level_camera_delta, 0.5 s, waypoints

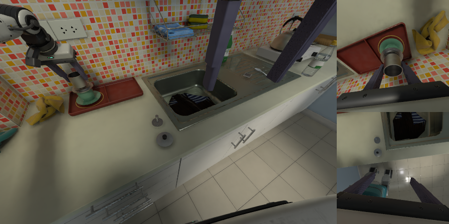R 140 116 202, 0 100 0, 98 0 20, 128. L -429 295 511, -11 91 41, -97 0 -25, 61. Base. Head -12 46. Camera 431, 0 72 70, 100 0 0

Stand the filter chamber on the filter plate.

R500500500 L500511500500500500497 B500500500 E500500
